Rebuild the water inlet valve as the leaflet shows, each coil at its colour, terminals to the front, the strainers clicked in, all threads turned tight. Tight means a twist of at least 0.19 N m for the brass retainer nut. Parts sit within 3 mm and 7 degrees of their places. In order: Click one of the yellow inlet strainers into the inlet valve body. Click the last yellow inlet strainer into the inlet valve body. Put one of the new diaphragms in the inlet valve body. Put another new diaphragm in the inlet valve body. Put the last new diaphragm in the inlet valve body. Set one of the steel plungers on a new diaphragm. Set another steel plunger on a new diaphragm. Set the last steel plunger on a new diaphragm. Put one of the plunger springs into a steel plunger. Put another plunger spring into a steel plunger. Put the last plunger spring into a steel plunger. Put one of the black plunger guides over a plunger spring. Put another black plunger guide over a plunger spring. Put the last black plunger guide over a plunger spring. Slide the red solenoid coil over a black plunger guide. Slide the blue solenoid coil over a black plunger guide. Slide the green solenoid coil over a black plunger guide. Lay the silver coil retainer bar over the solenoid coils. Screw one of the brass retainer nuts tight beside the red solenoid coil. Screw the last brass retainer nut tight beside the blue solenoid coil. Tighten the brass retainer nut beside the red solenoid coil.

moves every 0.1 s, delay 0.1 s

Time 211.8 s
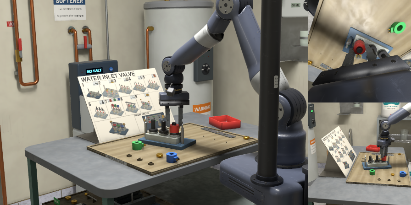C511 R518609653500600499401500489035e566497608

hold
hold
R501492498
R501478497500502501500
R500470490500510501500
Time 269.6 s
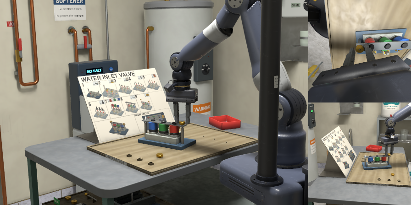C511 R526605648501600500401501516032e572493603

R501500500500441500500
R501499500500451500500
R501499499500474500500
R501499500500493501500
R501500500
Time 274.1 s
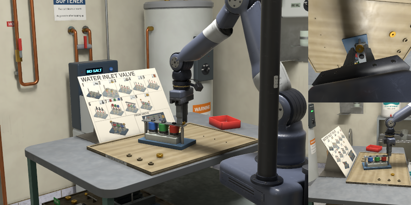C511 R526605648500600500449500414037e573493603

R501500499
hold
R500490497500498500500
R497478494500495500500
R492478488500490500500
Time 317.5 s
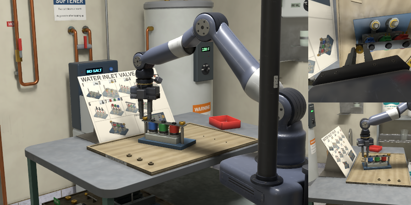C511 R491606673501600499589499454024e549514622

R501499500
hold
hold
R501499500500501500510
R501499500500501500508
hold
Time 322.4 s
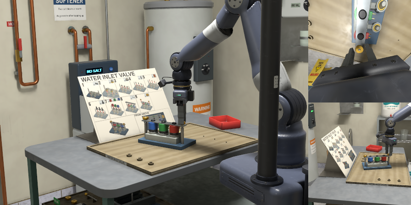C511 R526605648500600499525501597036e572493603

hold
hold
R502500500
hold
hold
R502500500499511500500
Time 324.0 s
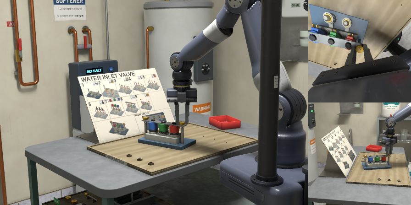C511 R526605648501600500597499477024e572493603

R501500500500517501500
R501500500500510501500
R501500500500508500500
R501500500500507500500
R501500500500507500500
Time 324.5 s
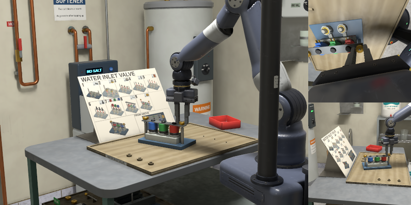C511 R526605648500600500590500456024e573493603

R501500500500507500500
R501500500500507500500
R501500500500507500500
R501500500500507500500
R501500500500508500500
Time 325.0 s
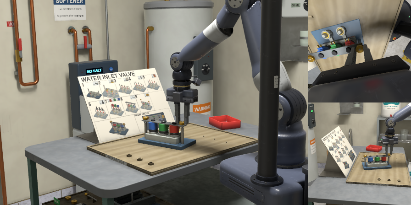C511 R526605648500600500584500445024e573493603

R501500500500508500500
R501500500500507500500
R501500500500507500500
R501500500500507500500
R501500500500507500500
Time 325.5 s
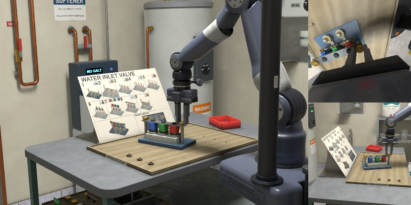C511 R526605648500600500576500435024e573493603

R501500500500508500500
R501500500500508500500
R501500500500507500500
R501500500500507500500
R501499500500508500500
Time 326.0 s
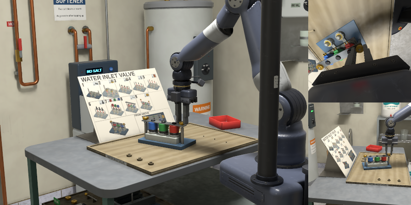C511 R526605648500600500567500426024e573493603

R501499500500508500500
R501499500500507500500
R501499500500500500500
hold
hold
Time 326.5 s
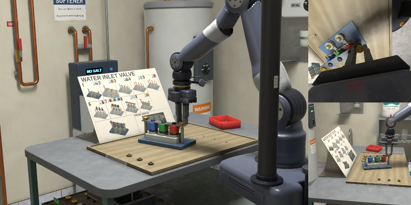C511 R526605648501600500562499422024e573493603

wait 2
R501499500500500500500
R501499500500505500500
R501499500500511500500
R501499500500514500500
R501499500500515500500
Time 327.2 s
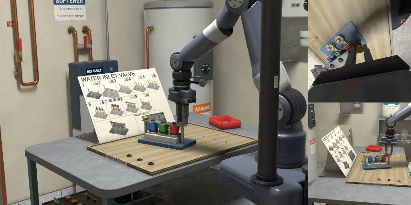C511 R526605648501600500552499415024e572493603

R501499500500515501500
R501500500500514501500
R501500500500509500500
hold
hold
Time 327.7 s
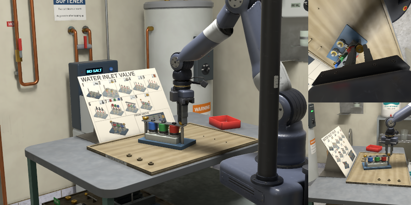C511 R526605648501600500535499406024e573493603

R500500500500500500512
hold
hold
hold
R501497499
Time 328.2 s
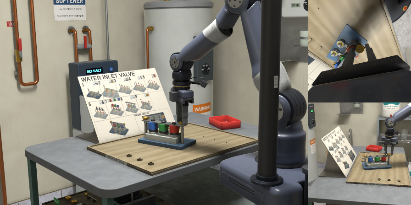C511 R526605648501600499535499406036e572493603

R501487499
R502475499
R507465495
R513461489
R521467482
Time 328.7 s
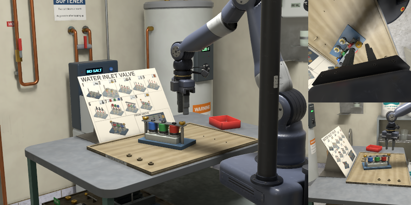C511 R528591646500600500535500406036e580489595

R526475476
R524483477
R518489483
R511495491
hold
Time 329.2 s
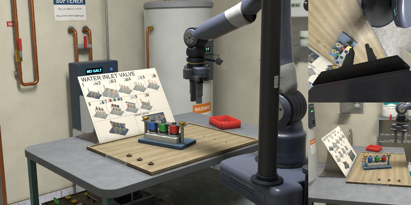C511 R538583636500600500535500406036e592485583

hold
hold
hold
hold
hold
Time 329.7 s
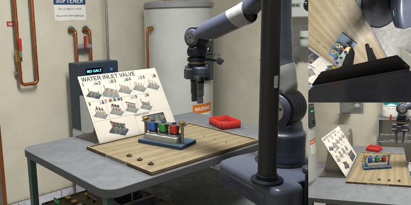C511 R539583636501600500535499406036e592485584

hold
hold
hold
hold
hold
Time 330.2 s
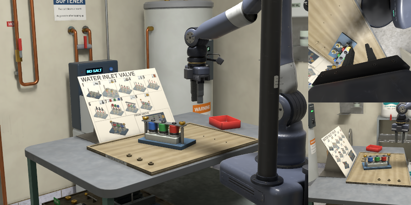C511 R539583636501600500535499406036e592485584

done
